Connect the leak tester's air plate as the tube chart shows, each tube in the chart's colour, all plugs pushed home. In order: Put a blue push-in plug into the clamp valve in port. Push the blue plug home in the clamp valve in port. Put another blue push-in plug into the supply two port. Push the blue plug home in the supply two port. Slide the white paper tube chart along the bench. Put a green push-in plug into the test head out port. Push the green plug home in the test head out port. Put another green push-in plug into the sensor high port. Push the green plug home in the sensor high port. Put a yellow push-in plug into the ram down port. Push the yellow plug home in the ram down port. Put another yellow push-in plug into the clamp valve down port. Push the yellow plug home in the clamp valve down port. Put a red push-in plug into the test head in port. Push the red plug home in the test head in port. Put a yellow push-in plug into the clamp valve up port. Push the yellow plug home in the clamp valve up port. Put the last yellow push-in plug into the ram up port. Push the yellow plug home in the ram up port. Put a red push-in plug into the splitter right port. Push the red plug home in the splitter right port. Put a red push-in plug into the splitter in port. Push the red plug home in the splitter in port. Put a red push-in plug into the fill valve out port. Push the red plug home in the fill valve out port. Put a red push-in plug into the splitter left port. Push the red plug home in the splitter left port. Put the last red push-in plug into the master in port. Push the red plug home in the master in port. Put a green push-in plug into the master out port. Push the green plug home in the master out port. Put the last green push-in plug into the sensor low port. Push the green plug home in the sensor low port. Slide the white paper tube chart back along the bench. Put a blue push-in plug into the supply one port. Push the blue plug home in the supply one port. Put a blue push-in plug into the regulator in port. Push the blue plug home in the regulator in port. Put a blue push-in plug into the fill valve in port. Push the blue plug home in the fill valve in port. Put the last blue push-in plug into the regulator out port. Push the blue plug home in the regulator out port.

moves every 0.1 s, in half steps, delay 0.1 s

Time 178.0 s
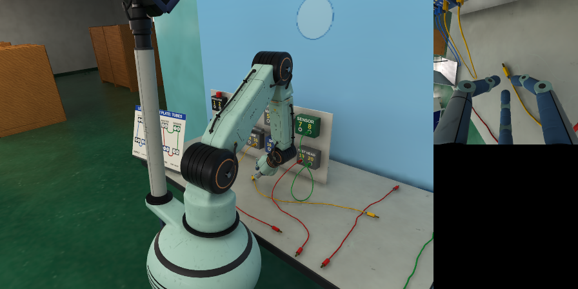C524 R537668539471570565529571436023t500480647i517509646m483509646e542540480

R477530523500534500500
R477536528500534500500
R480538530500532500500
R487530527500522500500
R494522520
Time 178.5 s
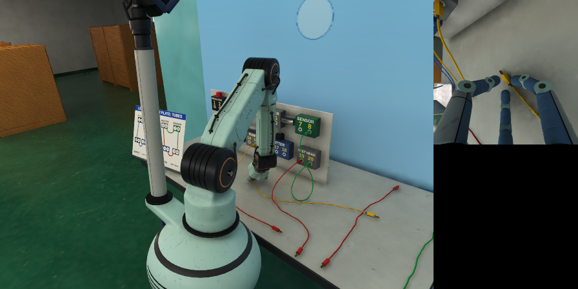C524 R532677545491571570508571430023t500480647i517509646m483509646e534546490

R498512511500504500500
hold
Ri501502501m499502501
hold
Rt500508500i490495501m510495501
Ri481490491m518490492
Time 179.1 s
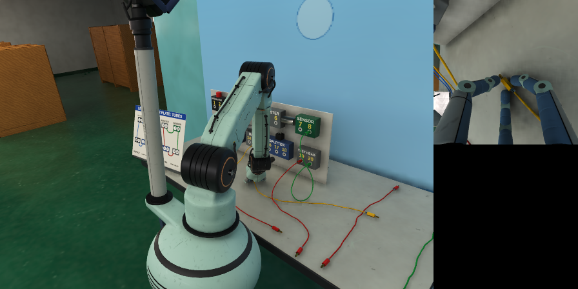C524 R531680548494571571505571430022t500480647i517509646m483509646e532549493

Ri483491492
Ri488496493m512496493
Ri490501495m510501495
Rm510502496
Rm510501496
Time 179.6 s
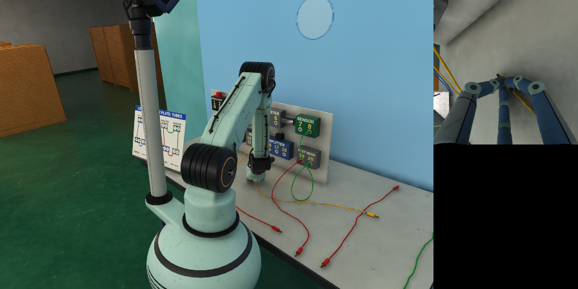C524 R531680548494571571505571430006t500488647i510502645m490502645e532549493

hold
Ri489499495
hold
hold
R500490500
R500480500
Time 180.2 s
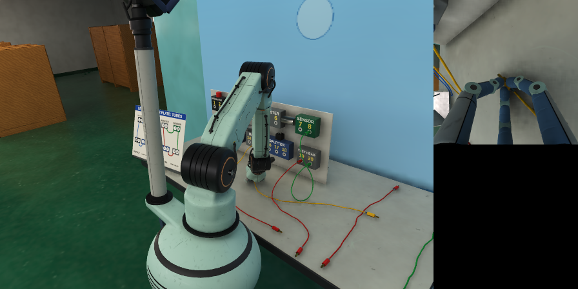C524 R531680548494571571505571430006t500488647i510503645m490503645e532549493

R500468500
R500462500
R500472500
hold
hold
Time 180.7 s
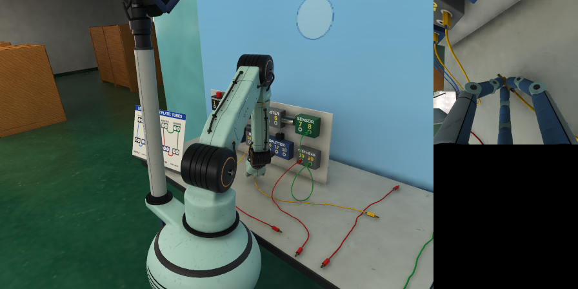C524 R531672548494571571505571430006t500488647i510503645m490503645e530542489

hold
R499480502501500498500
R497458505503500499500
R491434513506500502500
R484424525507500504500
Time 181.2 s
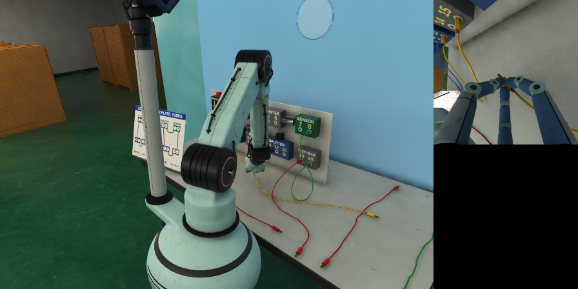C524 R531666549494570572505572431006t500488647i510503645m490504645e529538487

R473420542506502506500
R464422558507502507500
R457430570507502507500
R454442573504502508500
R450446580502504511500
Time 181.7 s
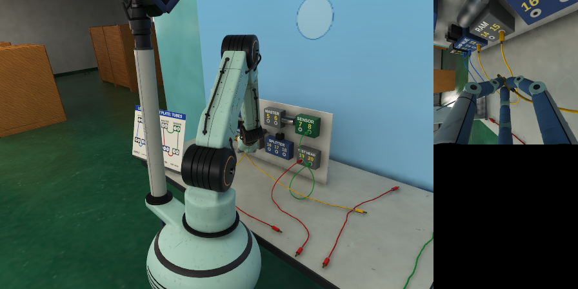C524 R522646563492565576500576435006t500488647i510503645m490504645e518526481

R448452583501506513500
R446456582501506513500
R443458582498508513500
R443460582496508514500
R442462581497510512500
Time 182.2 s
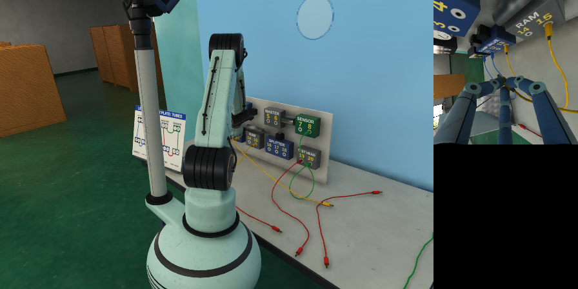C524 R507634585489564576487575435006t500488647i510503645m490504645e508525483

R440462585498512511500
R436462583498514511500
R435464581497518508500
R434466579498518506500
R429468575500518507500
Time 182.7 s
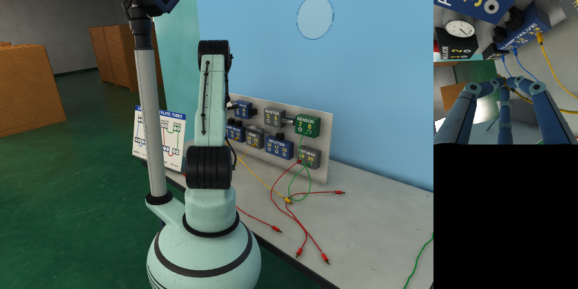C524 R489624607493566575472571435006t500488647i510503645m490504645e497529489

R431470569501520506500
R436490546497522505500
R446514517492524504500
R475540479487526498500
R507556452483530493500
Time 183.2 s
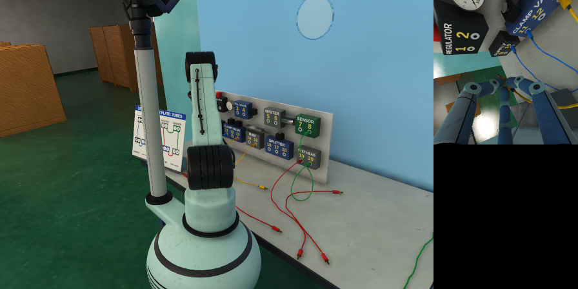C524 R474622618503568573457567439006t500488647i510503645m490504645e485538496

R532564444485532490500
R545566450490532486500
R556566477498532484500
R566566505504534486500
R568568528509532487500
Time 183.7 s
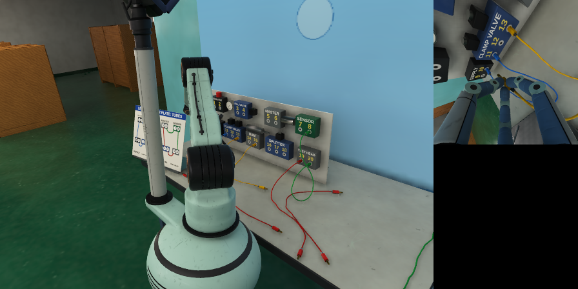C524 R483638606530573562447566447006t500488647i510503645m490504645e481542499

R560564540512526489500
R547556538513520492500
R535540530511512495500
R521524519507506497500
R511514512504504501500
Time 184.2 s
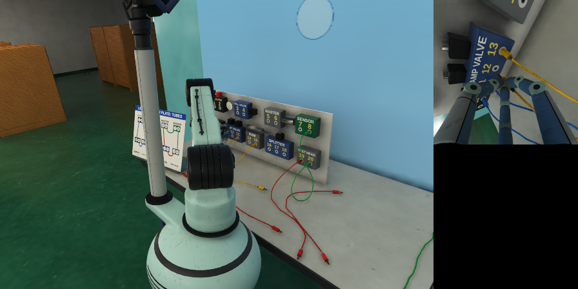C524 R498653615549564559444575465006t500488647i510503645m490504645e481562508

hold
R501502503
R500500500
hold
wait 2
R504498505494500506500
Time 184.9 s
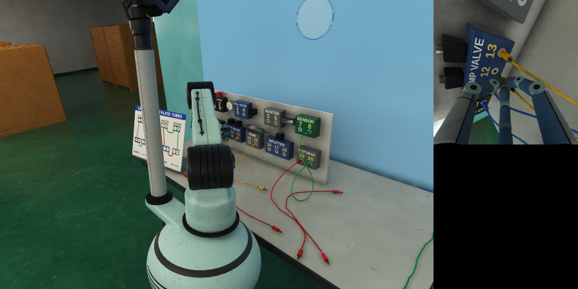C524 R500655616550563559443576468006t500488647i510503645m490504645e481565509

R508496510488502511500
R510496511486502515500
R510496511488502514500
R511498512492500509500
R513498513
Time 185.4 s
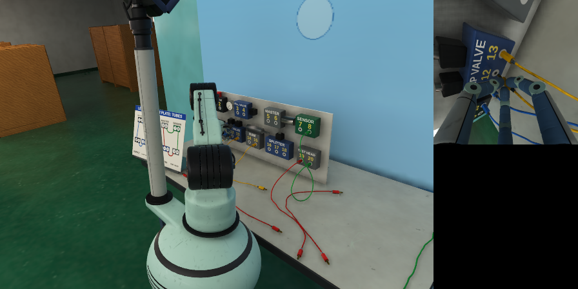C524 R501655618544573553436567462006t500488647i510503645m490504645e484567510

R515498514
R513498513
R512500510
R511498509
hold
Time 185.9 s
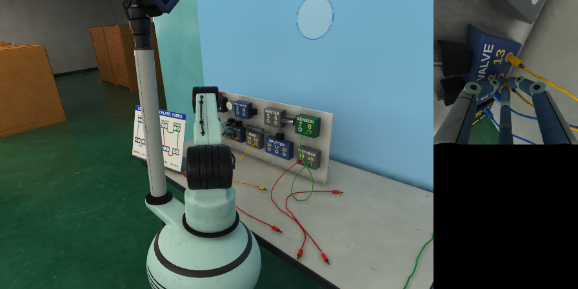C524 R504655622543574551435565460007t500488647i510504645m490505645e486571511

R505500503
hold
hold
Ri494499498m505498498
Ri500499500m500499500
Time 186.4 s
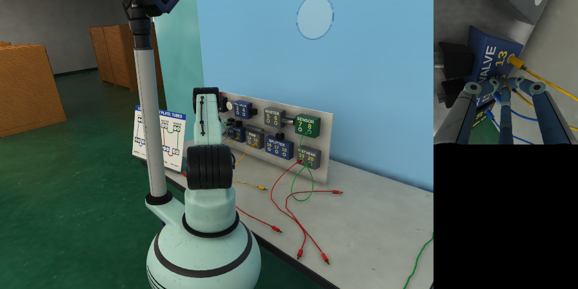C524 R505654622543574551435565460007t500488647i510505645m490506645e486571511

R500498500503500499500t500498500i502501500m498501500
R496500495504498498500t500495500i504502500m496502500
R491502492505496496500t500495500i504503500m496503500
R489506488504496493500i502502500m497502500
R488510490503496495500t500497500i502501500
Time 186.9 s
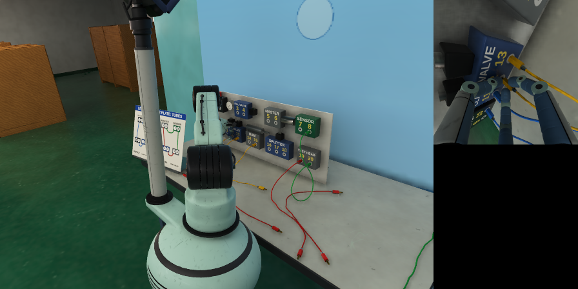C524 R504654622543573553436566461013t500485647i513506646m487507646e486569511

R491510492504498498500i502501501m499500501
R496506495t500499500m499500501
R498500499501500498500i501501501
R498500499
hold
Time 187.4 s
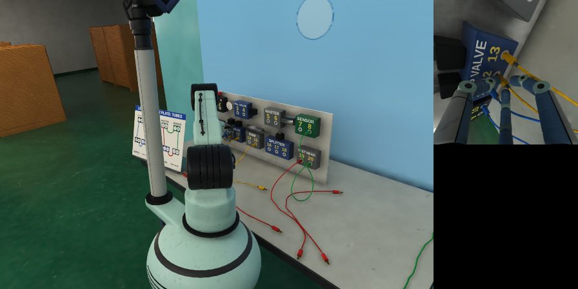C524 R502656620544570557439570462020t500481647i515508646m484509647e485567510

R500500500
Ri491495500m509495500
Ri478488486m521488486
Ri479488486m521488486
Ri480489485m521489485
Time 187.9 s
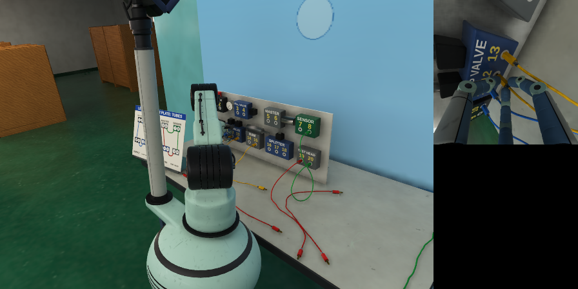C524 R502656620545569557439570462014t500481647i512506647m488507647e484567510

Ri478493484m522492484
Ri476496484m523494484
Rm523495484
hold
Ri477496484
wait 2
R507500504
R511502509
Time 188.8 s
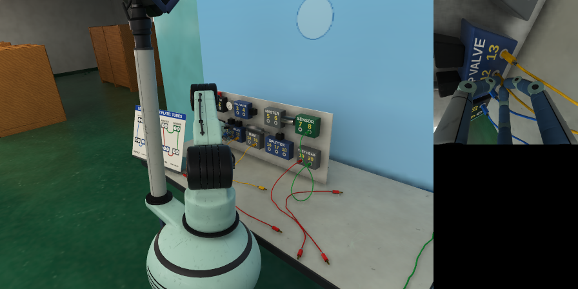C524 R502656619544570556439570462007t500481647i508500643m492501643e484567510

R517504514
R524504518
R526502519
R522502517
R521500516
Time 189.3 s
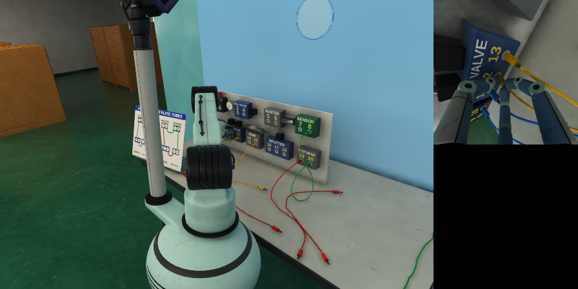C524 R503657621544570556439570462008t500481647i508502642m492503643e485570511

R517500514
R508502505
R501504496
R499504494
hold
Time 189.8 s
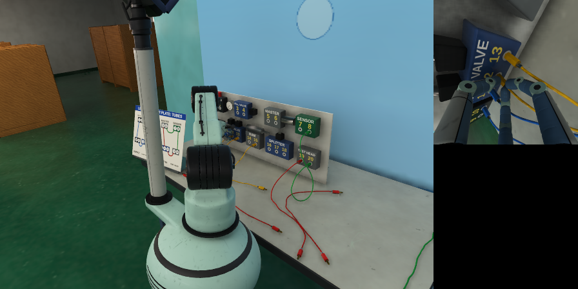C524 R503657621544570556439570462008t500481647i507503642m491503643e485569511

Ri478495485
Rm524494484
R503498499t500499500i497504499m504503499
R501496498t500498500i513511506m489511505
R497492493i515513506m487512505
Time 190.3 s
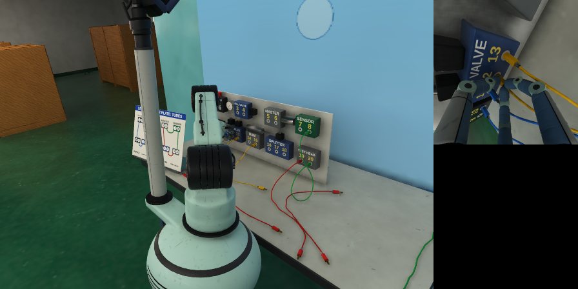C524 R503657621545569557439570462009t500481647i508503643m490503643e485569511

R492488487i514511505m488511504
R487480484i503502501m497502501
R484472470498504503500t500501500i498498499m502497499
R484466456497510505500i496496499
R491468434493520507500
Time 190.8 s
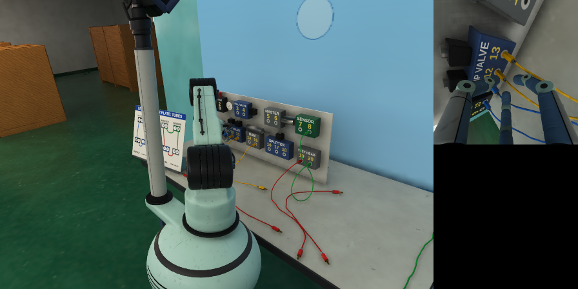C524 R500652616545570556438569462029t500480647i520513648m480513647e484562508

R500476416492530509500
R510484411492536509500
R515492414493536507500m501500500
R519500419491536506500
R523506422492536504500
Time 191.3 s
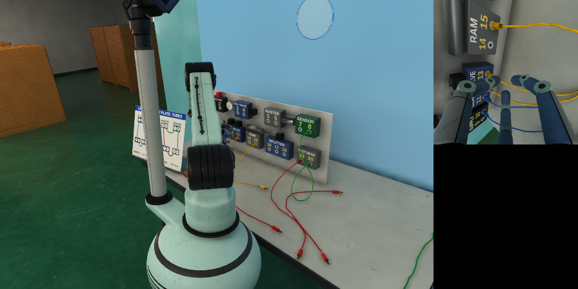C524 R502647593553576537425562479024t500480647i517510647m482510646e483547502

R526510424491538503500
R528512425492538502500
R528514428493538500500
R527516429493538500500
R528518432493536500500
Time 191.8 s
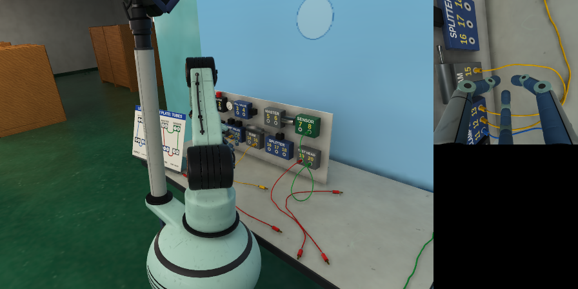C524 R509649574559579516420560499024t500480647i517510647m483510647e484542499

R529520433491536499500
R531522434491538496500
R531524439492538495500
R532526440492536495500
R531528442492534495500
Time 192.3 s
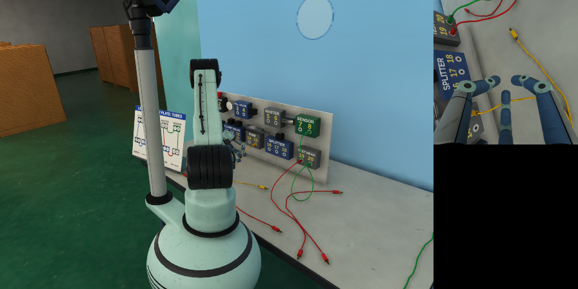C524 R517655553562577487426563524024t500480647i517510647m483510647e487544501

R533532443492536495500
R532532447492536495500
R531536453492532495500
R526534464493526496500
R519530474495518497500
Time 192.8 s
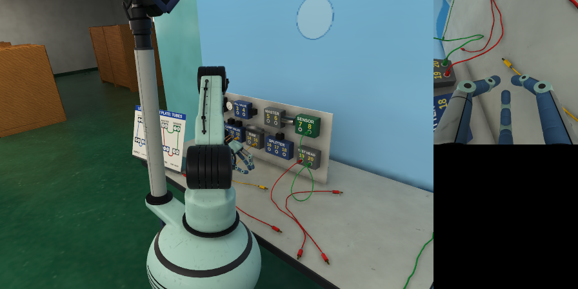C524 R526664539558572462440569540024t500480647i517510647m483510647e493552505

R514524485497512498500
R507512493
hold
R500500500500500500500
hold
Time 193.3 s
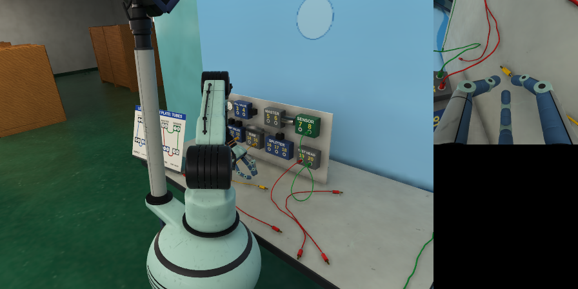C524 R528668536556571457444571543024t500480647i517510647m483510647e496556507

R503502499
R513516492500496500500
R525534483500494500500
R531544478500494500500
R534546477500494500500
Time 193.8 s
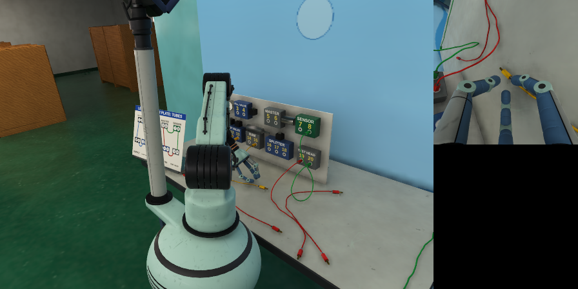C524 R532673533557571458443571542024t500480647i517510647m483510647e497558507

R528538480500494500500
R519524486
R510512492
hold
Ri501503500
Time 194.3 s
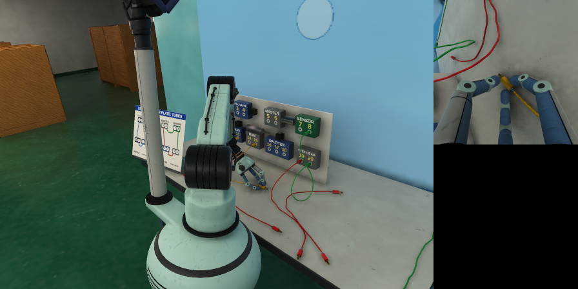C524 R537679530558571460442571540021t500480647i516508646m484508646e501561508

hold
Rt500508500i491496501m510496501
Ri480490490m518491492
Ri482491490m516492492
Ri487497492m512497494
Ri489501495m510501496
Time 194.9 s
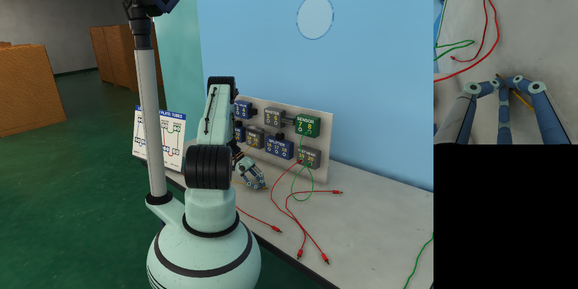C524 R538680529558571460442571540006t500488647i510501644m490501644e501562508

hold
Rt500501499m510501496
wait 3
R499492502
R495484504
R483478511
